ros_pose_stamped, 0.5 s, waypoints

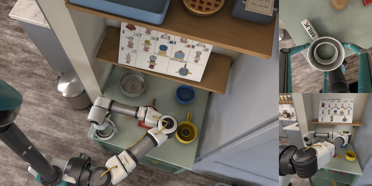R 367 -86 32, 0 0 -100, -87 -50 0, 122, tips 0 -66 199, 60 35 199, -58 33 199. Base. Camera 84 -379 1474, 37 9 -93, 23 -97 0
pose: {position: {x: 0.3672, y: -0.0862, z: 0.0319}, orientation: {x: -0.866, y: 0.501, z: 0.001, w: 0.000}}
gripper: {position: 0.1219}
thumb: {thumb_x: 0.0000, thumb_y: -0.0663, thumb_z: 0.1994}
index: {index_x: 0.0598, index_y: 0.0350, index_z: 0.1995}
middle: {middle_x: -0.0576, middle_y: 0.0333, middle_z: 0.1993}
base: {forward: 0.0000, left: 0.0000, turn_left: 0.000}

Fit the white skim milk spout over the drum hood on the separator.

pose: {position: {x: 0.3685, y: -0.0876, z: 0.0467}, orientation: {x: -0.870, y: 0.493, z: 0.000, w: 0.000}}
gripper: {position: 0.1032}
thumb: {thumb_x: 0.0000, thumb_y: -0.0408, thumb_z: 0.1983}
index: {index_x: 0.0267, index_y: 0.0154, index_z: 0.1983}
middle: {middle_x: -0.0263, middle_y: 0.0144, middle_z: 0.1972}
base: {forward: 0.0000, left: -0.0001, turn_left: 0.000}
